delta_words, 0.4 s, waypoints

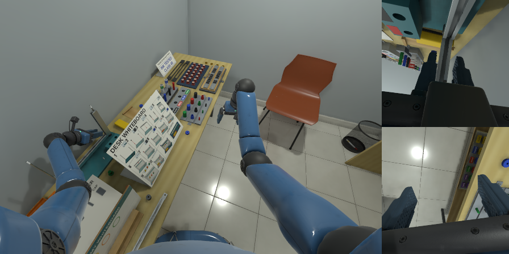R 196 646 553, -12 99 4, -99 -12 -2, 94. L -520 731 539, 28 66 69, -93 0 37, 28. Base. Head 0 52. Camera 838, 0 78 62, 100 0 0

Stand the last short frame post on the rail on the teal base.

R right 0 L right 20 up 9 near 34 tipnear 3 cw 6 tipright 5 B500500500 E500500
